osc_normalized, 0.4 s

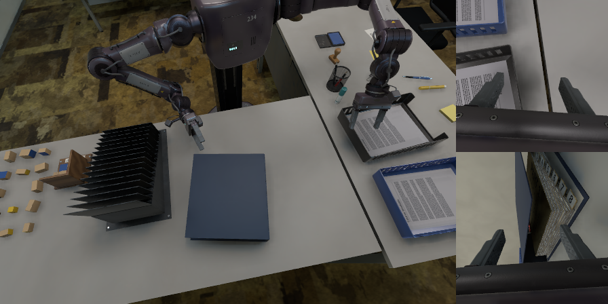R 385 -287 836, 97 11 -19, -18 -13 -98, 79. L 586 313 901, 46 -19 -87, -38 -92 0, 80. Base. Camera 853 -299 1616, -44 12 -89, 35 93 -5

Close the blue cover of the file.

[-0.006, -0.008, -0.003, 0.000, 0.000, 0.000, -0.64, 0.002, 0.001, -0.002, 0.000, 0.000, 0.000, -0.45, 0.000, 0.000, 0.000]
